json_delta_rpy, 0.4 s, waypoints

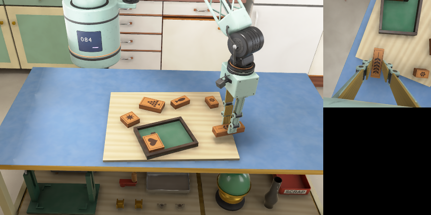R 788 628 90, 1 0 -100, -96 -29 -1, 37. Camera 1757 338 924, -79 3 -62, 1 100 3

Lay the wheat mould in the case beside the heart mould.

{"arm": {"position": {"x": 32.1, "y": -153.6, "z": 17.8}, "rotation": {"roll": -0.2, "pitch": 0.3, "yaw": 2.9}, "grip": 0.16}}
